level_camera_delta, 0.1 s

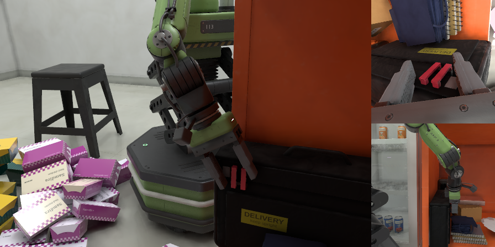R 93 314 518, 45 86 -23, -81 50 30, 58. Camera 538, -1 36 93, 100 3 0

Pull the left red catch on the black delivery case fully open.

R500500500500500500475
